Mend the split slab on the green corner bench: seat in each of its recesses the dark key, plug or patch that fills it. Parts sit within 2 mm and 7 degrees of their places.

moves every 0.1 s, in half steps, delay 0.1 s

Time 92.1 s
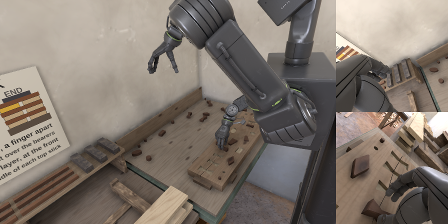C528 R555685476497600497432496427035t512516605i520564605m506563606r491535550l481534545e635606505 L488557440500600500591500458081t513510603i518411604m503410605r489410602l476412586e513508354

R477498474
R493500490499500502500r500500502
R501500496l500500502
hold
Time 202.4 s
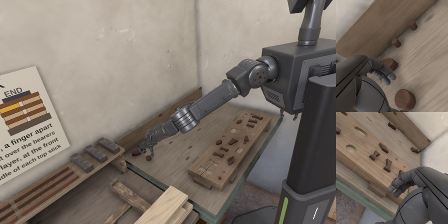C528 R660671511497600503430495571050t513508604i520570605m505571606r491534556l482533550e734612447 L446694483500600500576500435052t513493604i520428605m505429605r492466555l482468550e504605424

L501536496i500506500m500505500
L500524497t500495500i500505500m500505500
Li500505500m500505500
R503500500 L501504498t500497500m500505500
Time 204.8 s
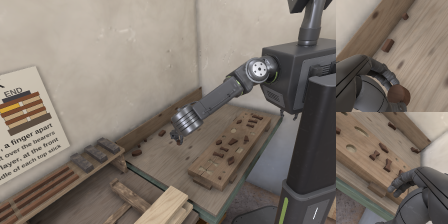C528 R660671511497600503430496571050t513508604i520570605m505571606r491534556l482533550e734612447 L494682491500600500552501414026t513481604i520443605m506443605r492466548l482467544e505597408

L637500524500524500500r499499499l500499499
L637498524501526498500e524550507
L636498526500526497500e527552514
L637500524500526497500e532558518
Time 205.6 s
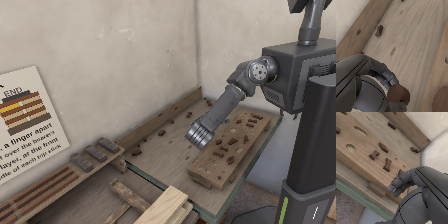C528 R660671511497600503430495571050t513508604i520570605m505571606r491534556l482533550e735612447 L540682499500600500526501403026t513481604i520443605m506443605r491465547l482466543e516617410

L635498525501526498500e560566536
L635500525501524498500e564562541
L635500525501524498500
L636500523500524500500
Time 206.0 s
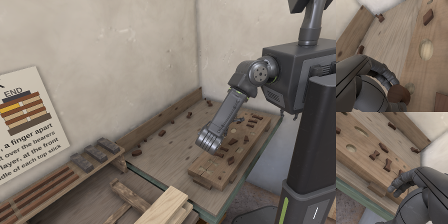C528 R661671511497600503430495571050t513508604i520570605m505571606r491534556l482533550e735612447 L566682504500600500509500400026t513481604i520443605m506443605r491465547l482466543e526628416

L636500523500526500500
L636502523501526498500
L633504524500526497500
L631510523500524497500
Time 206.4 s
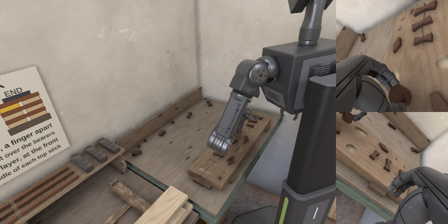C528 R661671511497600503430495571050t513508604i520570605m505571606r491534556l482533550e735612447 L586682508500600500496500400026t513481605i520443605m506443605r491465547l482466543e539638424

L615518521498522499500e567528550
L590526515500516500500e553518540
L557526509501512498500t501488497i499506498m499505498r500499499l500499499
L528516503501506498500
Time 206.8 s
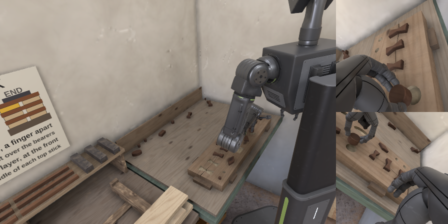C528 R661671511497600503430495571050t513508604i520570605m505571606r491534556l482533550e735612447 L608686512500600500483500402026t513481605i520442605m506443605r491465547l482466543e552643433

hold
hold
hold
hold
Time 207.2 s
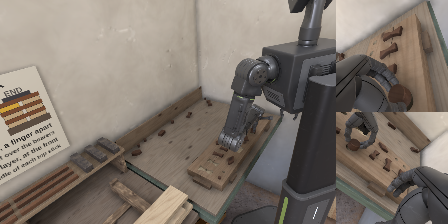C528 R661671511497600503430495571050t513508604i520570605m505571606r491534556l482533550e735612447 L611687512500600500481500402025t513481604i520442605m505443605r491464546l482465542e554643434

L498500499
hold
L496502499
hold
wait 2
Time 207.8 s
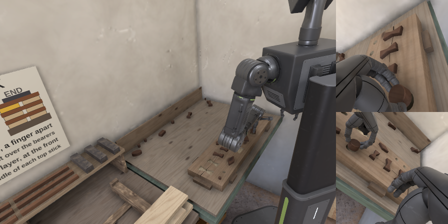C528 R661671511497600503430495571050t513508604i520570605m505571606r491534556l482533550e735612447 L610688512500600500481500402025t513481604i520442605m505443605r491464546l482465542e553643434

hold
L495502494512500501500
L495506489522500503500
L495510489522500503500
L499510494
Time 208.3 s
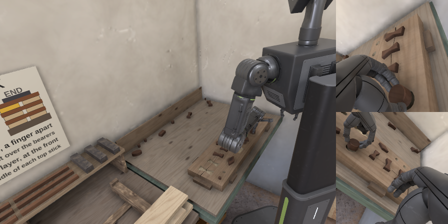C528 R661671511497600503430495571050t513508604i520570605m505571606r491534556l482533550e735612447 L610688512500600505481505402025t513481604i520442605m505443605r491464546l482465542e553643432

L500510497t500488497m500504499
L500508497
L497506498
L496506499
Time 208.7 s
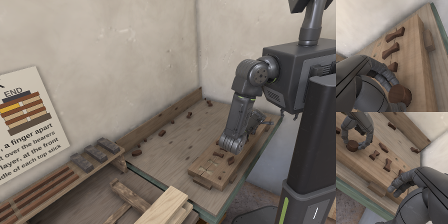C528 R661671511497600503430495571050t513508604i520570605m505571606r491534556l482533550e735612447 L610690511499599511481511402025t512481604i520442605m505443605r491464546l482465542e553643429

L496506502
L500506503
L499506502
L498506499
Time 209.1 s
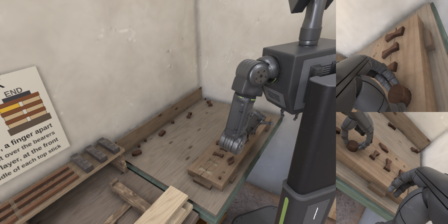C528 R661671511497600504430495571050t513508604i520570605m505571606r491534556l482533550e735612447 L610690511499599511481511402025t512481604i520443605m505443605r491464546l482465542e553643429

hold
hold
hold
L499504502490500500500
L499502504483500500500
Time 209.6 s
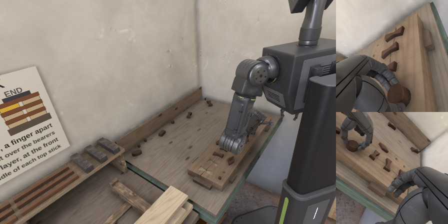C528 R661671511497600503430495571050t513508604i520570605m505571606r491534556l482533550e735612447 L610690511499599511481511402025t511481604i520443605m505443605r491464546l482465542e553643429

L499502504483500500500
hold
hold
hold
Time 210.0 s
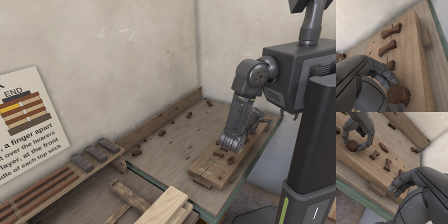C528 R661671511497600503430495571050t513508604i520570605m505571606r491534556l482533550e735612447 L610690511499600503481503402025t511481604i520443605m505443605r491464546l482465542e554643432

L497500500t502491498i499504499m500503499
Lt501497500i500501500m500501500
L497498500t500501500i500499500m500499500
Lt500501500i500499500
L497492500t500501500i500498500m500498500
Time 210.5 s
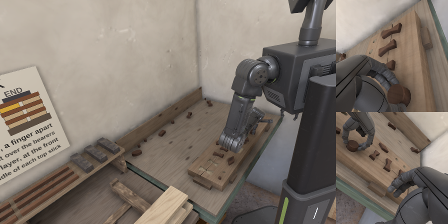C528 R661671511497600503430495571050t513508604i520570605m505571606r491534556l482533550e735612447 L610690512499600503481503402027t512482604i520442605m505443605r491464546l482465542e554643433

L498484499t500502500i500497500m500497500
L499472502t500505500i500494500m500492500r500501501l500501501
L500468507t500510500i500490500m500489500r500503503l501502502
L504474532504500498500t501507500m500490500r500501504l500501503
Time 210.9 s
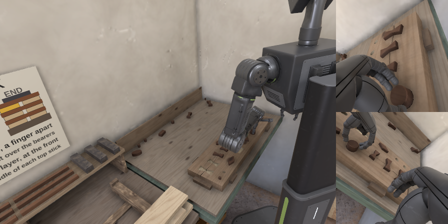C528 R661671511497600503430495571050t513508604i520570605m505571606r491534556l482533550e735612447 L610689512499600503481502402032t511484604i520440605m505440605r491464546l482465542e554643433

L506486553508500496500i500494500r500501503l501501505
L505496548508500496500r500500506l500501504
L502498528505500496500l500500503
L500500507l500500501
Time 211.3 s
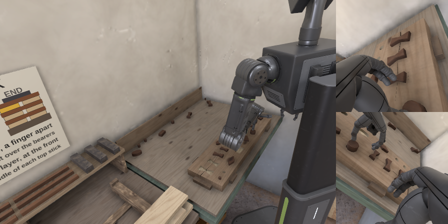C528 R661671511497600503430495571050t513508604i520570605m505571606r491534556l482533550e735612447 L611685519500600506481506402049t512492604i520430605m505429605r492466551l482467547e555644437

Lr500500502l500500501
Ll501501502
Ll501500501
L500502500l501500501
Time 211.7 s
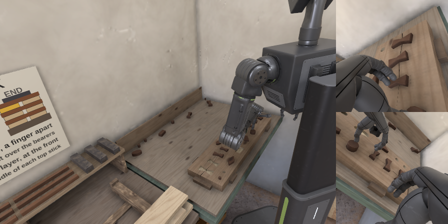C528 R661671511497600503430495571050t513508604i520570605m505571606r491534556l482533550e735612447 L611685520501600507481507402050t512492604i520430605m505429605r492466555l482467549e555644438

L500508503
L500514503501500498500
L499522502
L498528499
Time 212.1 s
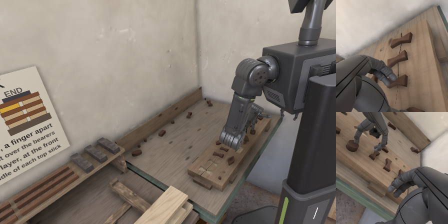C528 R661671511497600503430495571050t513508604i520570605m505571606r491534556l482533550e735612447 L611687520501600507481507402050t512492604i520430605m505429605r492466556l482467550e556644438

L497534498
L496538499
Lt501502501
hold
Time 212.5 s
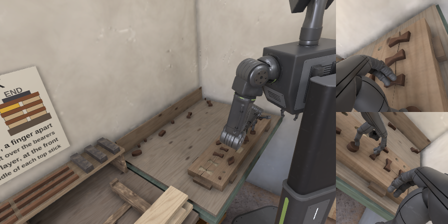C528 R661671510497600504430495571050t513508604i520570605m505571606r491534556l482533550e734612447 L611688520502600506481507402047t512490603i520430605m505429605r492466556l482467550e556644438

Lt501503502
Lt501504502
hold
L494528498t501505502
L493528493
L491530489t501506501
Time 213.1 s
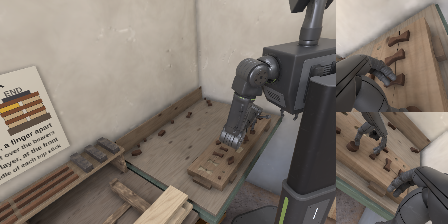C528 R661671510497600504430495571050t513508604i520570605m505571606r491534556l482533550e734612447 L611688521502600505481505402047t512490604i520430605m505429605r492466556l482467550e556644439

L489530487t501507501
L491532489
L494532498t501511500
L498532506t500514500
